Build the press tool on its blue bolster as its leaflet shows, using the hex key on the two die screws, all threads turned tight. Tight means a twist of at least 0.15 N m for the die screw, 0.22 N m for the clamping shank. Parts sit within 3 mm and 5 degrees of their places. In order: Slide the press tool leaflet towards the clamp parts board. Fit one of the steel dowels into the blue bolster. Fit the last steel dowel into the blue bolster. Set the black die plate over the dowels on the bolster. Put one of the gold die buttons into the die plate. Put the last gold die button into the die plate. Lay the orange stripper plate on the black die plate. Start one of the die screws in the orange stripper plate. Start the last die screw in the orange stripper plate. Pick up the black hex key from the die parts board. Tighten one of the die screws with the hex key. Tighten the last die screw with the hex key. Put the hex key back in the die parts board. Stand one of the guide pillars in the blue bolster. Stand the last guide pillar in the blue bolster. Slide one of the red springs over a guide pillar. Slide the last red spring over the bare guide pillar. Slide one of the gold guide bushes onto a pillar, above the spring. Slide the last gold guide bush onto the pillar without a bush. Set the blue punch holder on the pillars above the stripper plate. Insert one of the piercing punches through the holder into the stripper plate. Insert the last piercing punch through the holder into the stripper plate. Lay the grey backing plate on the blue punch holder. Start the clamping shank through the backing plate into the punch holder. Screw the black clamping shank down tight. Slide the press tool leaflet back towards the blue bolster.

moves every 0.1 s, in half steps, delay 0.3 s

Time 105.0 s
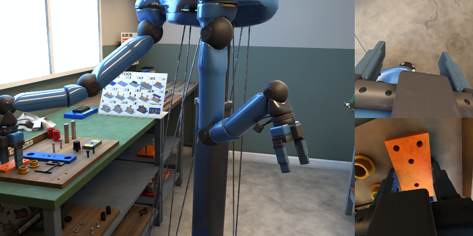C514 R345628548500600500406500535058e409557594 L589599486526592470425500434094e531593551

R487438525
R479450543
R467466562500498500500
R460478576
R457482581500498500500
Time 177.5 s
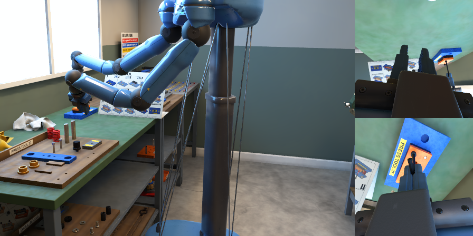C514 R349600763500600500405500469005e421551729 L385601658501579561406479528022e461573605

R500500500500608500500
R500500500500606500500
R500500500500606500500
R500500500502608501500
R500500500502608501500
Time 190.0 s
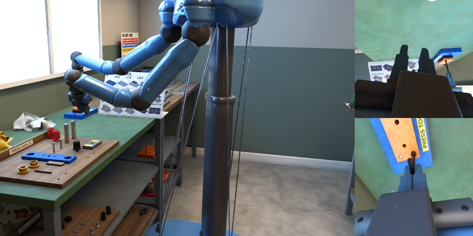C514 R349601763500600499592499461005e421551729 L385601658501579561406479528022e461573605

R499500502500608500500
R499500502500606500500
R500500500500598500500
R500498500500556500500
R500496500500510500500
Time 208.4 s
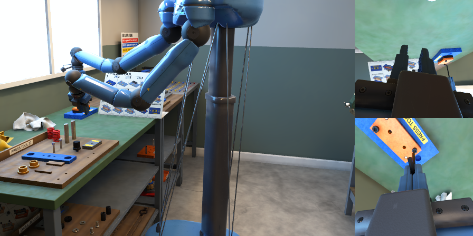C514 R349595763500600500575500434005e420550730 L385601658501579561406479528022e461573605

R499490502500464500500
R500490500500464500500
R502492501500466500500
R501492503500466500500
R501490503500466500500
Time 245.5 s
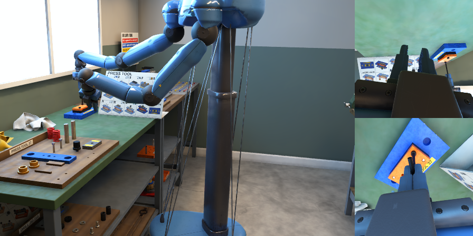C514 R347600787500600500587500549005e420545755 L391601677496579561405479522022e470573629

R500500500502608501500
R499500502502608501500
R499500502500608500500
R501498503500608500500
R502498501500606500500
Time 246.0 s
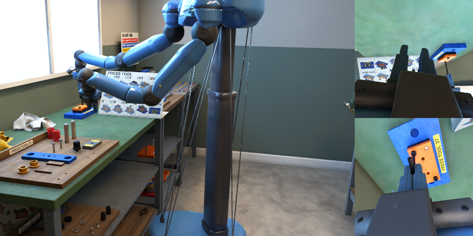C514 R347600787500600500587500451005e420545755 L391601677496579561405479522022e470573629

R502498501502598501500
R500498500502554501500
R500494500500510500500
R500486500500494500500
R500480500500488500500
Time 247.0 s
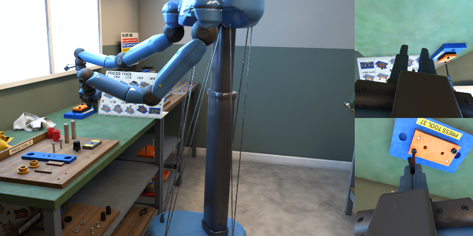C514 R346597788499600500536500407005e420545755 L391601678496579561405479522022e470573629

R500500500500394500500
R502500501500394500500
R503498499500394500500
R503498499500394500500
R500500500500394500500
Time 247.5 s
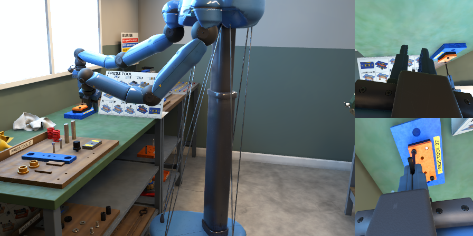C514 R346598788500600499598500480005e419544756 L391601677496579561405479522022e470573629

R500500500500394500500
R500498500502394501500
R503500499502394501500
R503500499501394498500
R500500500501394498500
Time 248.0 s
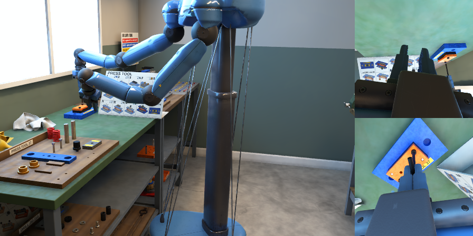C514 R347598788500600500569500573005e419544756 L391601677496579561405479522022e470573629

R500500500500394500500
R502500501500394500500
R502500501500394500500
R500500500500394500500
R500498500500394500500
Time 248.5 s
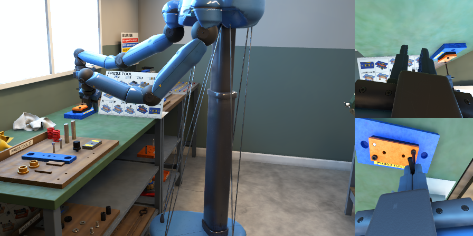C514 R347598788500600501475500597005e420545755 L391601677496579561405479522022e470573629

R500498500500394500500
R500500500500396500500
R500500500500396500500
R500500500500394500500
R500500500500394500500
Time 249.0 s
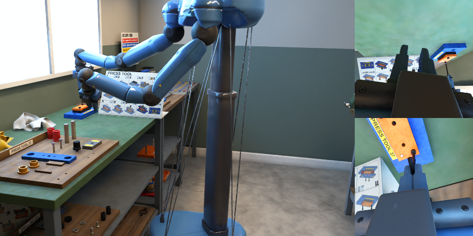C514 R347598788500600501405500531005e420545755 L391601677496579561405479522022e470573629

R500500500500400500500
R500502500500438500500
R502504501
hold
R500502500500500500500
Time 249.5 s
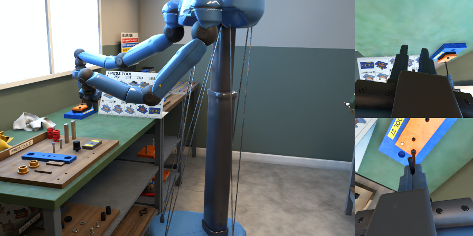C514 R346598788500600500419500441005e420545755 L391601677496579561405479522022e470573629

R500504500
hold
R500502500
R500504500
hold
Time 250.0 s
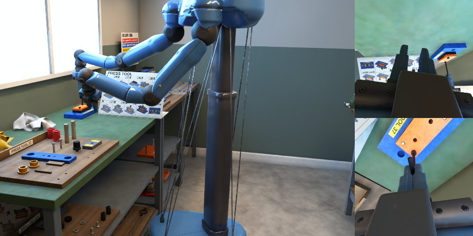C514 R347600788500600500422500438005e420545755 L391601677496579561405479522022e470573629

hold
hold
R502498501502544501500
R502498501502588501500
R502498501500604500500
R502498501500604500500
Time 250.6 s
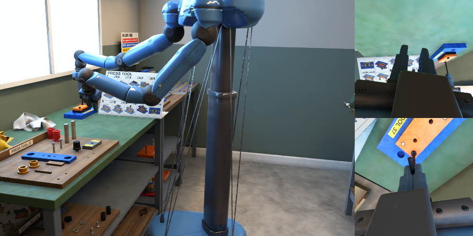C514 R347600788500600500421500438005e420545755 L391601677496579561405479522022e470573629

R500498500502604501500
R501498498502606501500
R500498500500606500500
R500498500500604500500
R500498500500606500500
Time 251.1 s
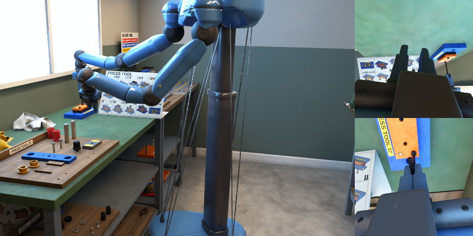C514 R347600788500600501403500525005e420545755 L391601677496579561405479522022e470573629

R500498500502606501500
R500498500502606501500
R500498500499604502500
R500498500499604502500
R500498500502606501500
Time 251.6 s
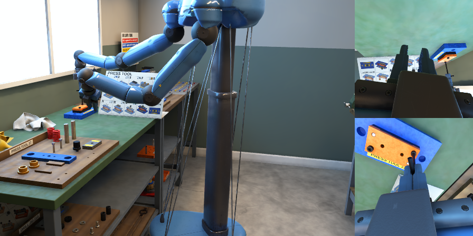C514 R347600788501600501470500595005e420545755 L391601678496579561405479522022e470573629

R500498500502606501500
R500498500500604500500
R499498502500606500500
R499498502502606501500
R499498502501604503500
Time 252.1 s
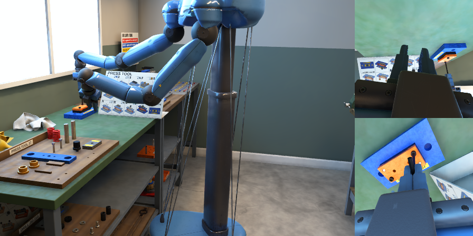C514 R347600787501600500564499577005e420545755 L391601677496579561405479522022e470573629

R499498502501598503500
R500498500502562501500
R500498500500522500500
hold
hold
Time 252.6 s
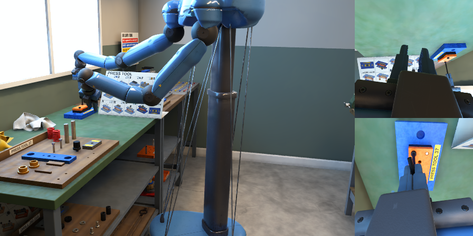C514 R347600787500600499600500490005e420545755 L391601677496579561405479522022e470573629

R500498500501522503500
R499498502501538503500
R499498502499528502500
R499498502499512502500
hold
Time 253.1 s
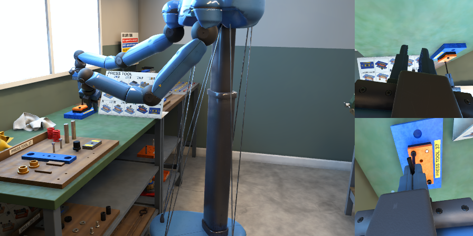C514 R347600787500600500597500476005e420545755 L391601677496579561405479522022e470573629

hold
R500498500501514503500
R500498500501522503500
hold
R499498502499508502500
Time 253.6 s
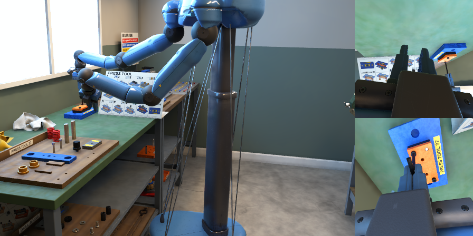C514 R347600788501600499594499465005e419544755 L391601677496579561405479522022e470573629

hold
hold
R500498500501512503500
R500498500501522503500
hold
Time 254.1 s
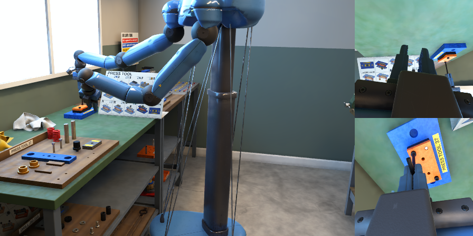C514 R347600788501600499590499457006e419544755 L391601677496579561405479522022e470573629

hold
hold
R499498502500484500500
R500496500500468500500
R500488500501476503500
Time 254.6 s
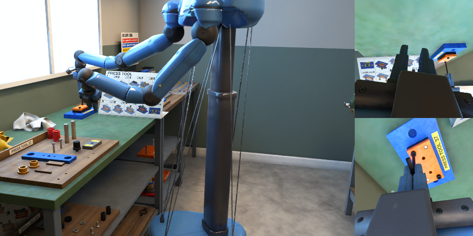C514 R347600788500600500587499450006e420545755 L391601678496579561405479522022e470573629

R501476498
R504454493500494504500
R509440482499490506500
R517452468494484511500
R523470456494476515500
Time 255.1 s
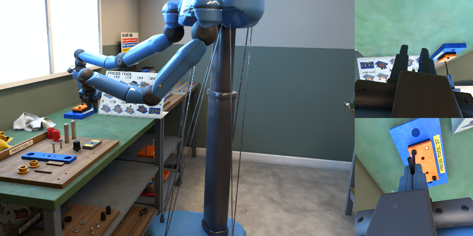C514 R346598788499600500594500465005e420545755 L391601678496579561405479522022e470573629

R522488453496474520500
R520500454497474523500
R522508453495472522500
R523510451494470520500
R525510448495470518500
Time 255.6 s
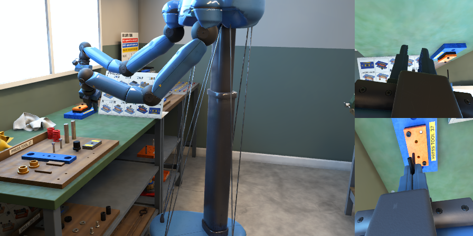C514 R351587779486599496597513481005e427558751 L391601677496579561405479522022e470573629

R528510447494470515500
R529510445494468515500
R530510443493468514500
R531510442493468514500
R532510443493468512500
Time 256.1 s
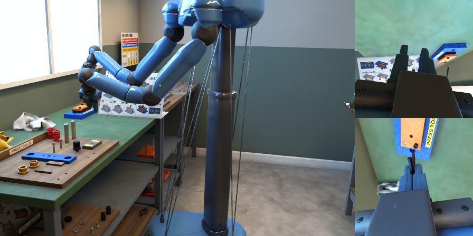C514 R357590765471595486595531507005e439572746 L391601678496579561405479522022e470573629

R533510441493468512500
R532510440491468513500
R533512438491468513500
R534512439493468514500
R537510438493468514500
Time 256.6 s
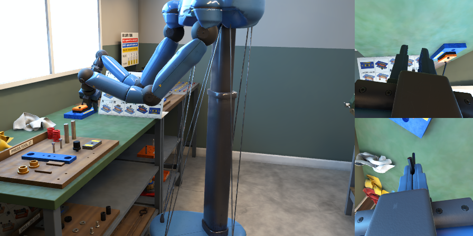C514 R366593749465589470584544533005e450581740 L391601678496579561405479522022e470573629

R538510436491468513500
R536510435491468513500
R537510434491468513500
R541512431490468515500
R542512429490468515500
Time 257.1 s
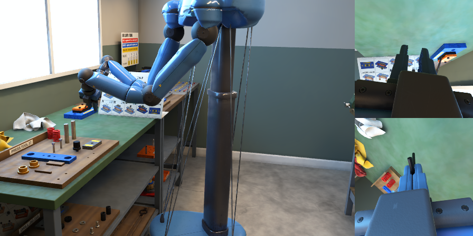C514 R375596731465581453563557552005e461587735 L391601677496579561405479522022e470573629

R542512429492470516500
R539512430492472519500
R535512430492474523500
R529514432491476525500
R521514434493478526500
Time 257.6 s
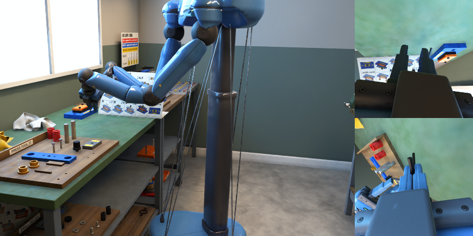C514 R386599712471572437537569562005e473591729 L391601677496579561405479522022e470573629

R515514438493480526500
R509512453496486520500
R504508471497492514500
R501502485
hold
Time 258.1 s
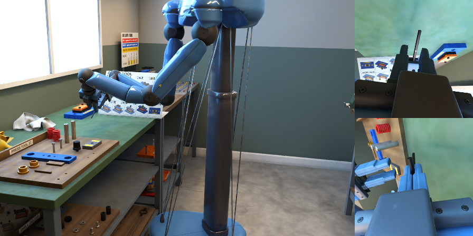C514 R393603693471561426505578562005e485593724 L391601677496579561405479522022e470573629

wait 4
R500500500
hold
hold
L501504503
L501510507
L501518514
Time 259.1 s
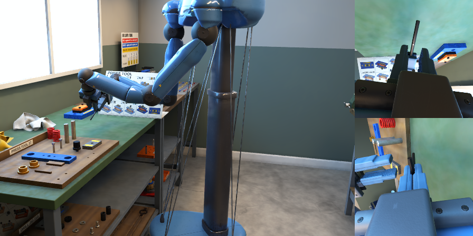C514 R394604689470558424498579561005e487593723 L391601677496579561405479522022e470573629

L500526521502500501500
L500528522
L500528522
L501520516
R500500500 L500512509
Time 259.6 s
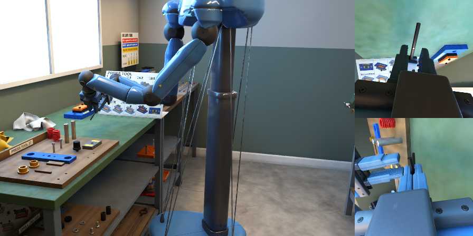C514 R394604689470558424498579561005e487593723 L391605680496579561405479522022e471573630

L500506504
hold
hold
L500498500500500500478
hold
